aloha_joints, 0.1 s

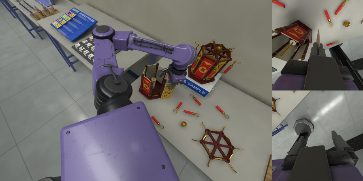R joints 133 100 76 125 -8 -160 99, 330 -419 354, 0 0 -100, 0 -100 0, 94. L joints 69 88 109 131 -57 -108 64, 377 330 207, 1 0 -100, -23 -97 0, 7. Torso joints 810. Base. Head 69 57. Camera 75 65 712, 19 50 -84, 93 -36 0
[1.211, 1.533, 1.902, 2.279, -0.999, -1.884, 1.112, 0.08, 2.317, 1.754, 1.331, 2.190, -0.137, -2.796, 1.735, 1.00, 0.810, 0.000, 0.000, 0.000, 1.207, 1.001]

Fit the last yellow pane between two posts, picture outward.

[1.185, 1.713, 1.847, 2.346, -1.063, -1.759, 1.029, 0.01, 2.319, 1.752, 1.327, 2.188, -0.142, -2.793, 1.731, 1.00, 0.810, 0.000, 0.000, 0.000, 1.207, 1.001]
